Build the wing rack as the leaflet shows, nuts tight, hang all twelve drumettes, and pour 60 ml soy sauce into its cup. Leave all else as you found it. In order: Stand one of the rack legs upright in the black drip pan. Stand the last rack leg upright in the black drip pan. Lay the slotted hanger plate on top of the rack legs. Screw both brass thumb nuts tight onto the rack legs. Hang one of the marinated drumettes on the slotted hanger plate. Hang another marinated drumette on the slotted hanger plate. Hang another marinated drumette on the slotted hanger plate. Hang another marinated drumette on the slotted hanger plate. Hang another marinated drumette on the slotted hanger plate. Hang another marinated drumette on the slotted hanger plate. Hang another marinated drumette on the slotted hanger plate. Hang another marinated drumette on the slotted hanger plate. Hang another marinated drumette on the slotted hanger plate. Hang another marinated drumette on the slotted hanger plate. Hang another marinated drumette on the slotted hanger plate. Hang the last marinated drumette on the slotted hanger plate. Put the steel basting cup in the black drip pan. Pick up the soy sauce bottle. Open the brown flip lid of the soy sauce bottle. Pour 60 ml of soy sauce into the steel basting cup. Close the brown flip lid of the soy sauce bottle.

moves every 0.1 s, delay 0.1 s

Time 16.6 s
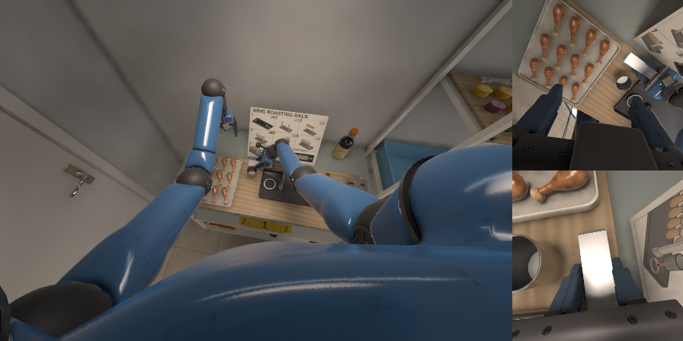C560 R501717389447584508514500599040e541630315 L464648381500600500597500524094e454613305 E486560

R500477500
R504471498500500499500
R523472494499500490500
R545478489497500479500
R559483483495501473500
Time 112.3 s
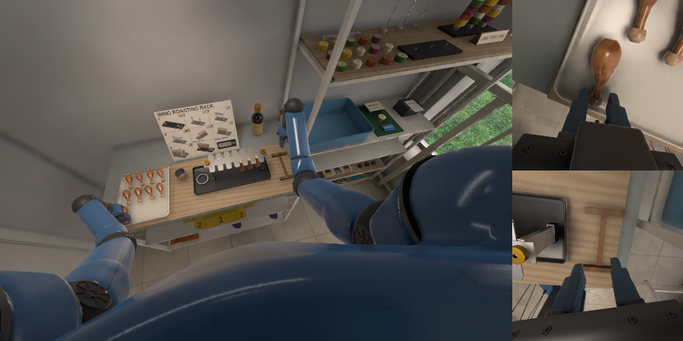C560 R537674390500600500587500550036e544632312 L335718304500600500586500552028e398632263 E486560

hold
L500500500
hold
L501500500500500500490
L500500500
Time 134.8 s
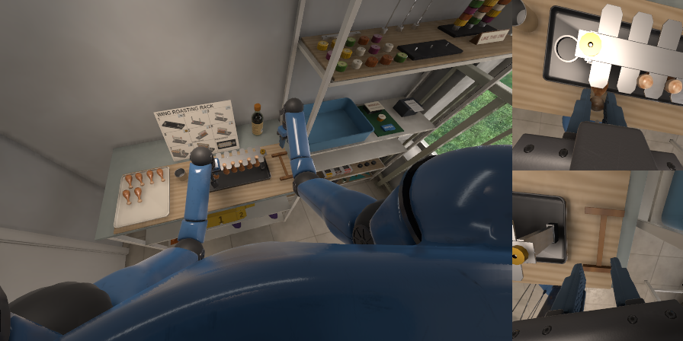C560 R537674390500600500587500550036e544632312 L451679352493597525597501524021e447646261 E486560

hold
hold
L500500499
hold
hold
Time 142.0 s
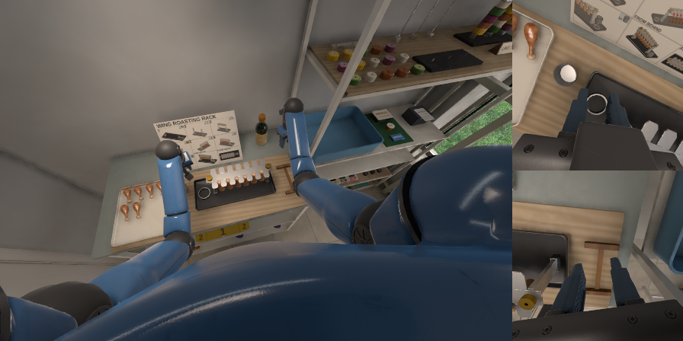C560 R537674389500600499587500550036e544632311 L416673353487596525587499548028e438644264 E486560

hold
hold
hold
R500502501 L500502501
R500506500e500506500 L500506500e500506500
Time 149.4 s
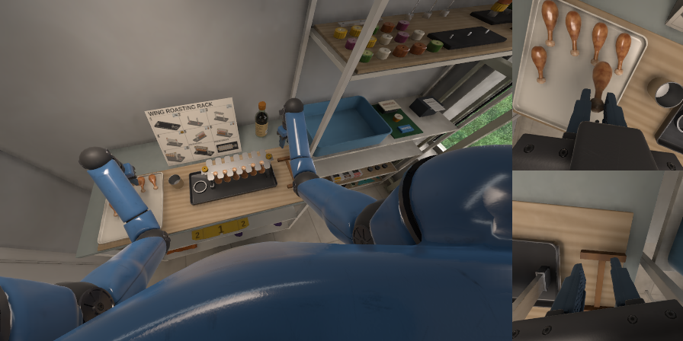C560 R537674390500600500587500550036e544632312 L375662335481597512590512541021e422641266 E486560

L556492531502504500500
L556496530501504499500
L557498530500504499500
L558500530499504498500
L558502530498504498500
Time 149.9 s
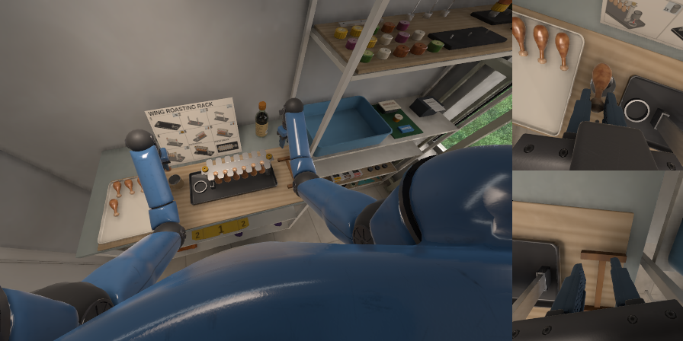C560 R537674390500600500587500550036e544632312 L404661350483598514593511535021e433640273 E486560

L558504529498504498500
L558503528498503497500
L558503527497503497500
L558503526497503497500
L559502525498502497500
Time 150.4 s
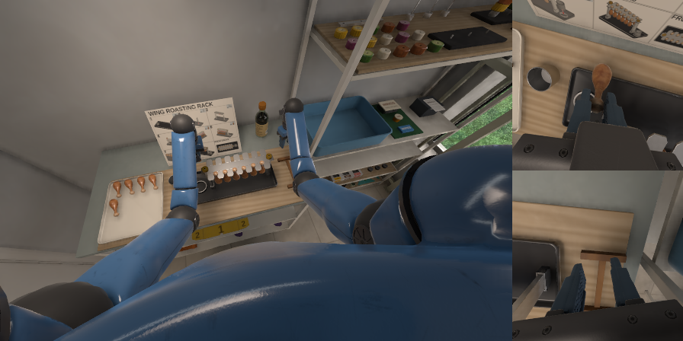C560 R537674390500600500587500550036e544632312 L436663365488599509595509529021e444633285 E486560

L561500523498502497500
L562499520498502497500
L562498518498502496500
L562497515498501496500
L564495511497501496500
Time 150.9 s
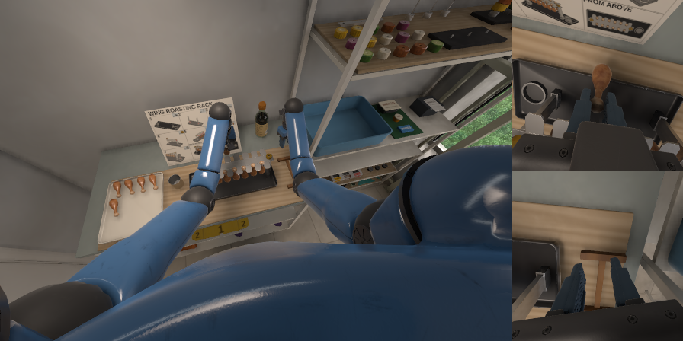C560 R537674390500600500587500550036e544632312 L470663376494600504597505526021e458622297 E486560

L564495507497502496500
L562494504498502496500
L550495501498501496500
L534496499
L516498498
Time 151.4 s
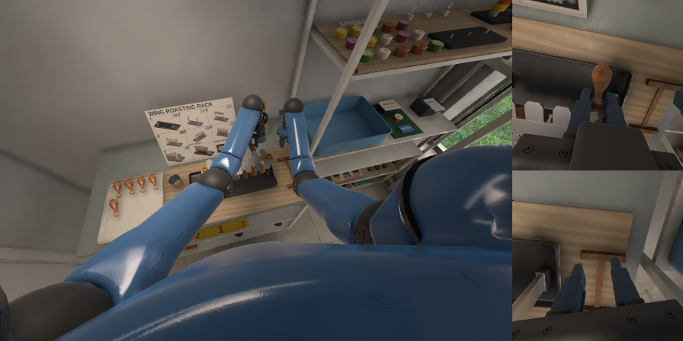C560 R537674390500600500587500550036e544632312 L499661378499600500597501523021e471609303 E486560

L503499499500500499500
hold
hold
hold
hold
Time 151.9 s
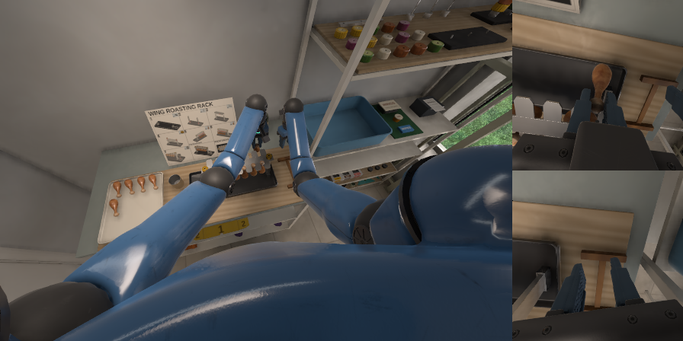C560 R537674390500600500587500550036e544632312 L500660378500600500597500523021e471609303 E486560

L503500489
L505500479
L505501476
L505501480500500500510
L503501489500500500507
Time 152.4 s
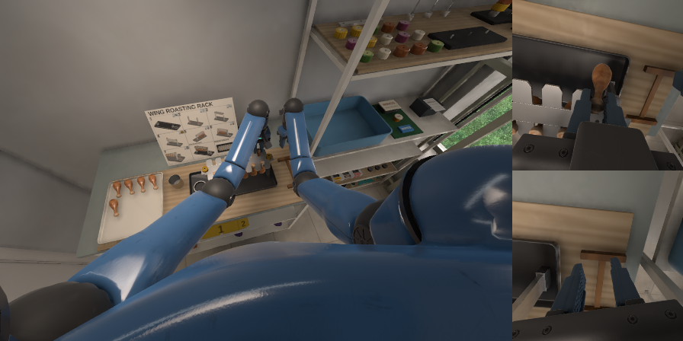C560 R537674390500600500587500550036e544632312 L503661368500600500597500523021e471618297 E486560

L501500496
L500500500
hold
hold
hold
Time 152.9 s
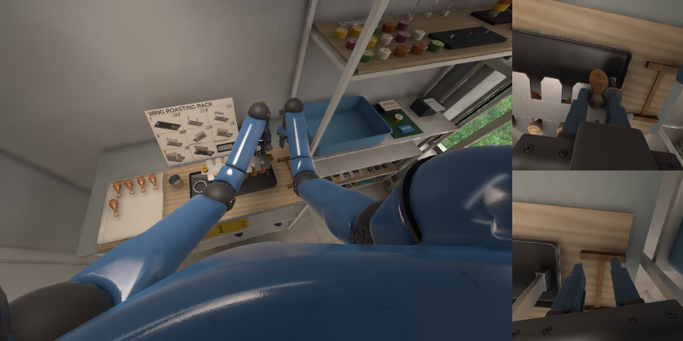C560 R537674390500600500587500550036e544632312 L502661368500600500597500523028e471618296 E486560

hold
hold
hold
hold
hold
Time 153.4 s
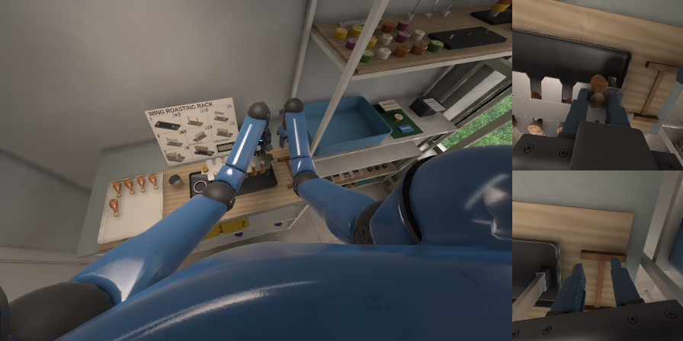C560 R537674390500600500587500550036e544632312 L502661368500600500597500523028e471618296 E486560

hold
hold
hold
hold
L500494500
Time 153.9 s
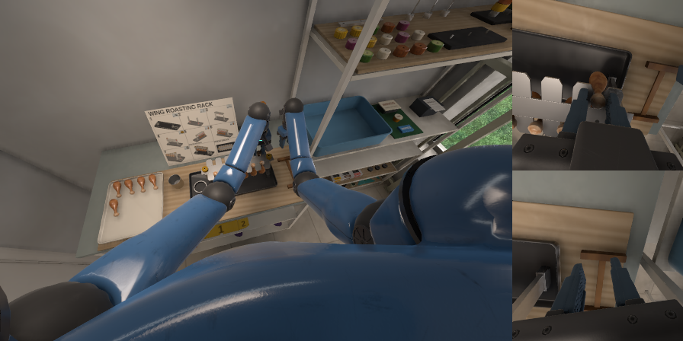C560 R537674390500600500587500550036e544632312 L502661368500600500597500523028e471618296 E486560

L500488500
L500484499
L497483501
L479486508500499500500
L458492515500498500500
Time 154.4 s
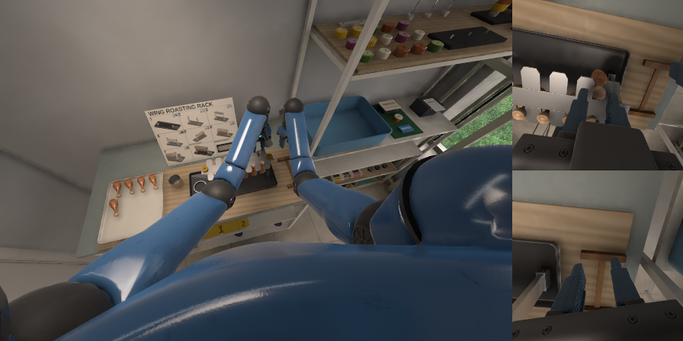C560 R537674390500600500587500550036e544632312 L499653370500600500597500524028e470617298 E486560

L443501514499497500500
L438509509499497500500
L437514502500497500500
L438516496501497500500
L439517491500497501500
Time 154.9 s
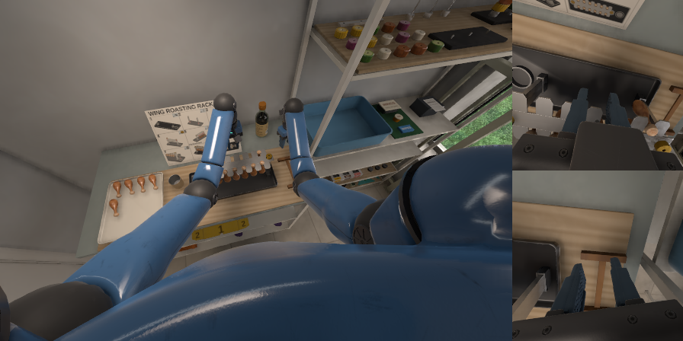C560 R537674390500600500587500550036e544632312 L466658373501600500596499529028e454622297 E486560

L440518488500497501500
L441518484
L441518481500498500500
L441517478500497500500
L442516475500497501500
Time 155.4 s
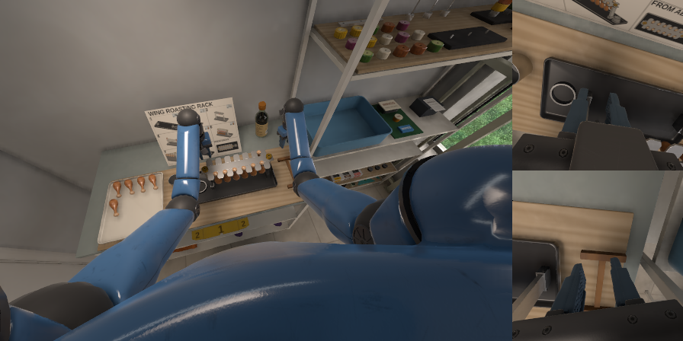C560 R537674390500600500587500550036e544632312 L433668364501600500594499534028e439632287 E486560

L444514472500497501500
L445513470
L446512468499498500500
L447511467499497500500
L446510466500497501500
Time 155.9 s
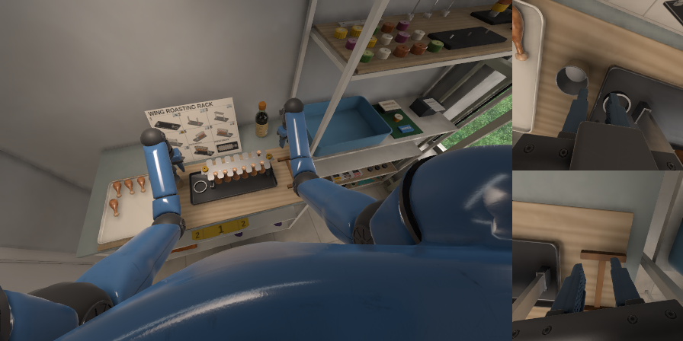C560 R537674390500600500587500550036e544632312 L403675348501600500592499538028e428638275 E486560

L447509465500497501500
L448508464
L447508464500498501500
L447508464500497501500
L447508465499497500500
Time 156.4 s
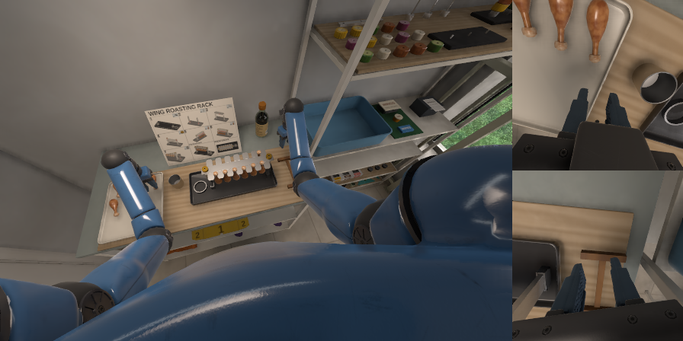C560 R537674390500600500587500550036e544632312 L373680328500600500591500542028e419641266 E486560

L446509466499497500500
L445509467500497501500
L445511469500497501500
L446512473500497501500
L457511480500497501500
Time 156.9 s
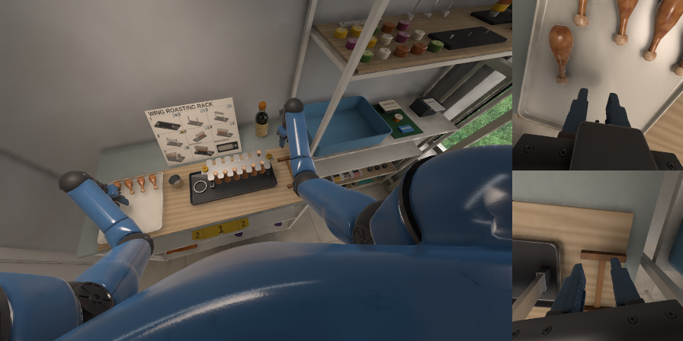C560 R537674390500600500587500550036e544632312 L343686311500600500588500547028e406636262 E486560

L471508487
L486504495500499500500
L496500499
hold
hold
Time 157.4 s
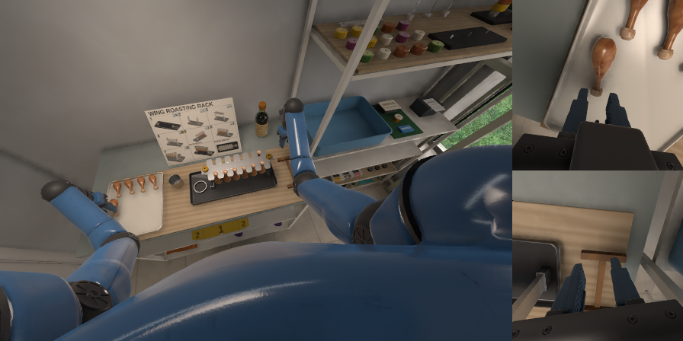C560 R537674390500600500587500550036e544632312 L335689307501600500587499549028e401634262 E486560

L500512500
L499525500500500501500
L499525500
L500518500
L500510500
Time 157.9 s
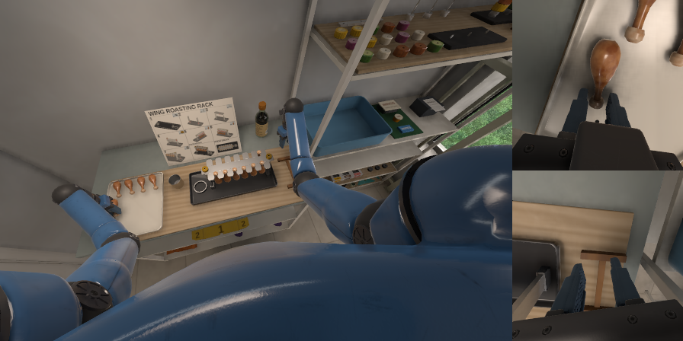C560 R537674390500600500587500550036e544632312 L335698307500600500587500549028e401634262 E486560

hold
hold
L500499500500500500490
hold
hold
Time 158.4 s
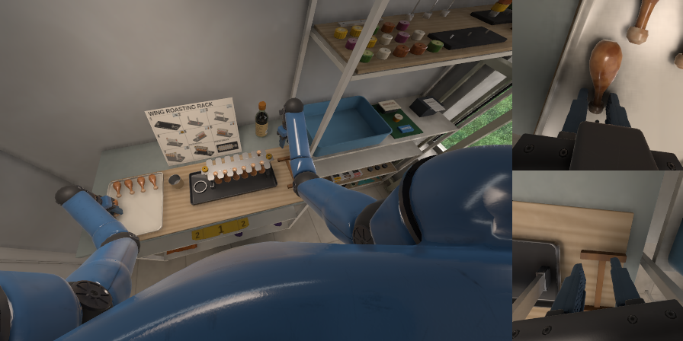C560 R537674390500600500587500550036e544632312 L335699307500600500587500549021e401634262 E486560

hold
hold
L501500500500500500497
hold
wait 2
L499494501500500500496
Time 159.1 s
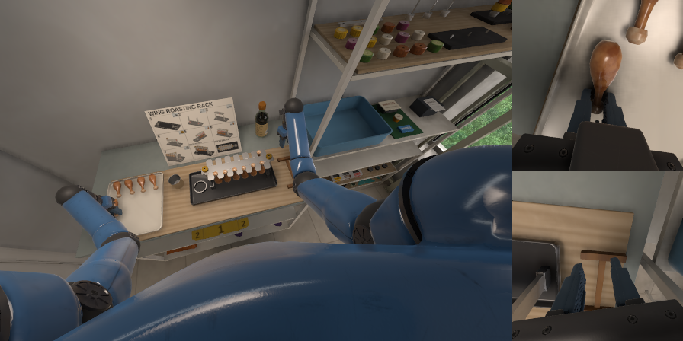C560 R537674390500600500587500550036e544632312 L335699307500600500587500549020e401634262 E486560

L497487504500500500509
L495476508
L494467511
L493463512
L496464514
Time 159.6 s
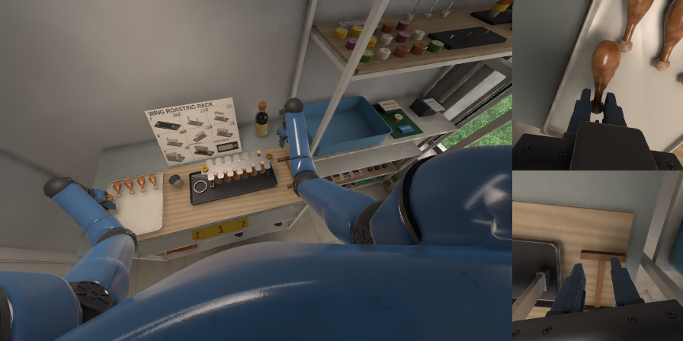C560 R537674390500600500587500550036e544632312 L332686312499600500587500549021e398630265 E486560

L511470522500500500509
L529475532501501500500
L542478537501502500500
L547479539502502501500
L550481538502502501500
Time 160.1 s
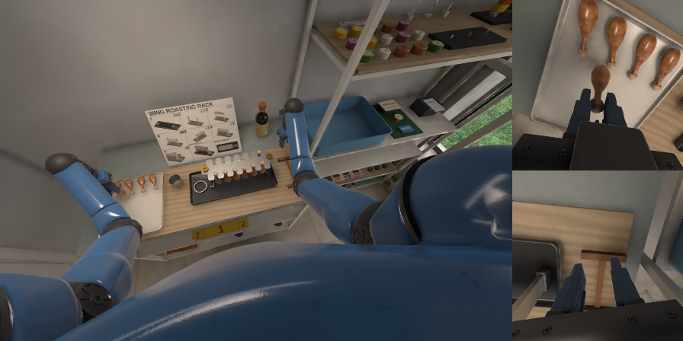C560 R537674390500600500587500550036e544632312 L348672329498600502588501547021e404631273 E486560

L552483536502502500500
L553486534502502500500
L554488533503503500500
L556490532503503500500
L558491531502503500500
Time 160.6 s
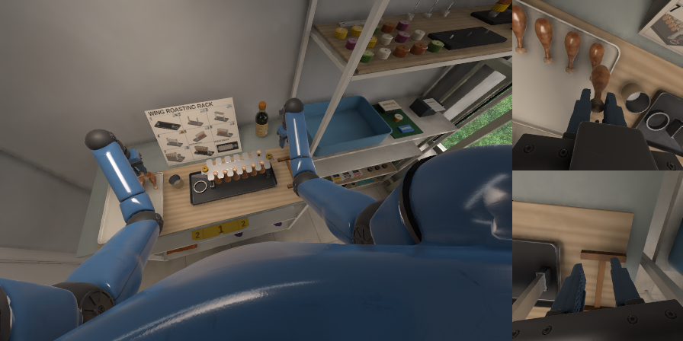C560 R537674390500600500587500550036e544632312 L378664348497600506590500543021e417633279 E486560

L558492529502503501500
L558493528503503501500
L559496526503503500500
L560496524503503500500
L561496522504504501500
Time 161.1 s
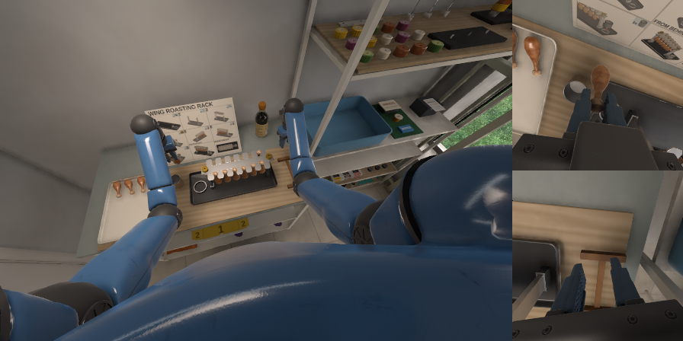C560 R537674390500600500587500550036e544632312 L414661364496599511593500538021e431633285 E486560

L562497521504504501500
L563498519503504501500
L563497516503504501500
L563497513504504501500
L564497510504504501500
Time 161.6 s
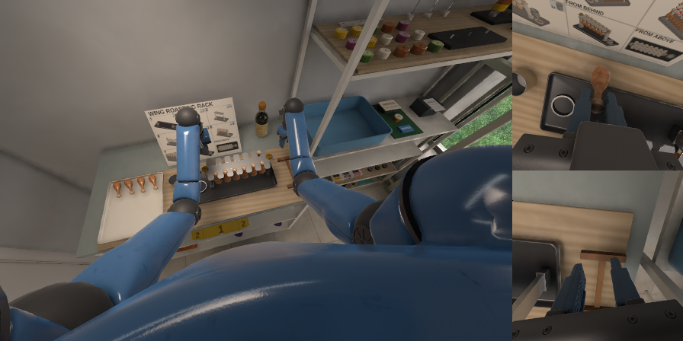C560 R537674390500600500587500550036e544632312 L449660373494598518595500530021e446632288 E486560

L565498508504504501500
L564498506503504501500
L565499505503504500500
L562500504503503500500
L549500502502502501500
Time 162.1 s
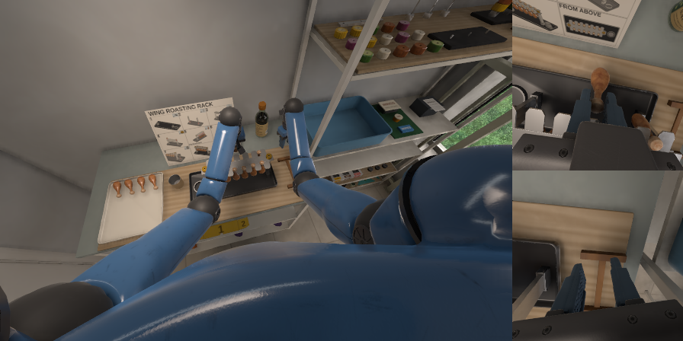C560 R537674390500600500587500550036e544632312 L481659376494597524597500525021e462628290 E486560

L534500501
L517500500501501499500
hold
hold
hold
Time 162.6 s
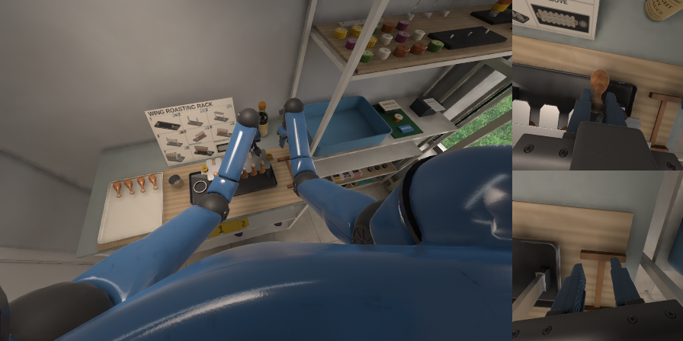C560 R537674390500600500587500550036e544632312 L490660376494597525597500523021e466626290 E486560

hold
hold
L503500489
L505500478
L505501475
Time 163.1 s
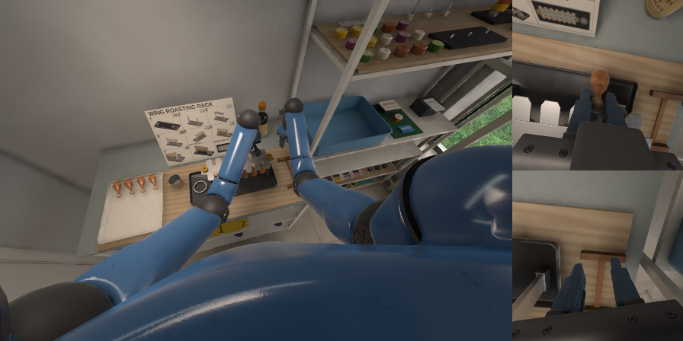C560 R537674390500600499587500550036e544632312 L491660371494597525597500523021e466629286 E486560

L504501479500500501510
L503500488500500501507
hold
L500500500
hold
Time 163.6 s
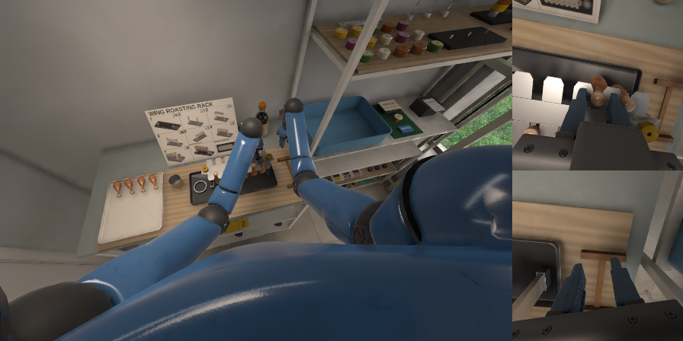C560 R537674390500600500587500550036e544632312 L492660366493597525597501523031e466632283 E486560

hold
hold
hold
hold
hold
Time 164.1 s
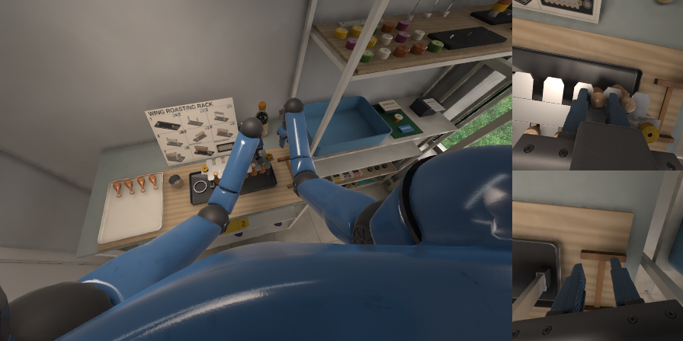C560 R537674390500600500587500550036e544632312 L492660366493597525597501523028e466632283 E486560

hold
hold
hold
hold
hold
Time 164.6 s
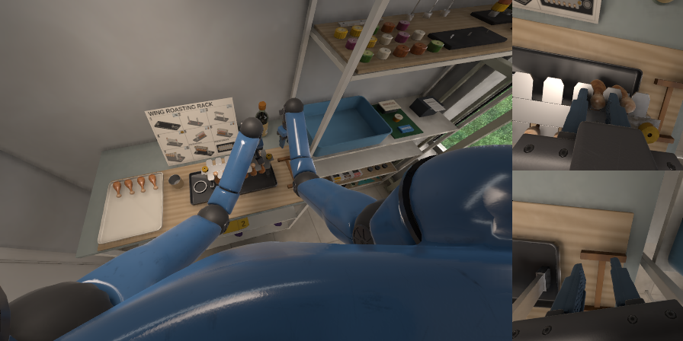C560 R537674390500600500587500550036e544632312 L492660366493597525597501523028e466632283 E486560

hold
L500499500
L500494499
L501488497
L501484497
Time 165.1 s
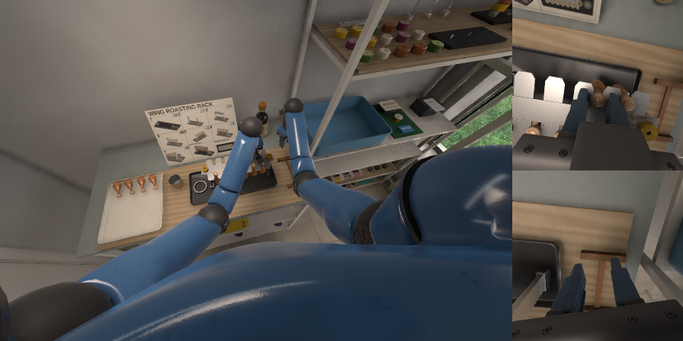C560 R537674390500600500587500550036e544632312 L492658365493597525597501523028e466632283 E486560

L497484497
L477489499499499499500
L455495502498498499500
L441500503498497499500
L436502502498497499500
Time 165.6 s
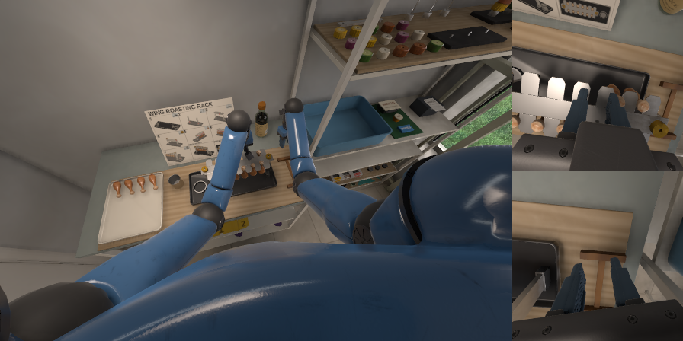C560 R537674390500600500587500550036e544632312 L476653365494597523597500526028e459633284 E486560

L435505501497497499500
L437508500497497499500
L438511498497496499500
L439514496496495499500
L439517493496495499500
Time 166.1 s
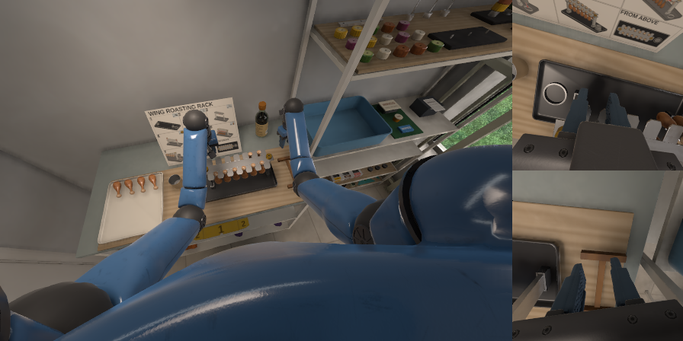C560 R537674390500600500587500550036e544632312 L441658365495598517595499532028e444635283 E486560

L439520490496495499500
L440522486496495499500
L443523483496495499500
L445523480496495499500
L445523478496495499500
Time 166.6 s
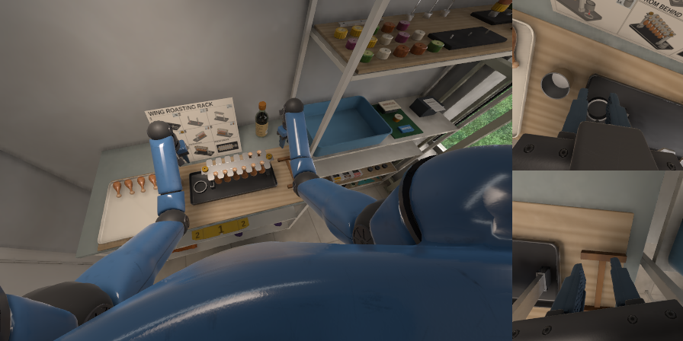C560 R537674390500600500587500550036e544632312 L409670357497600509591499541028e431636279 E486560

L445524477496495499500
L446524476496496499500
L447525476497496499500
L449526478497496499500
L460522482497497500500
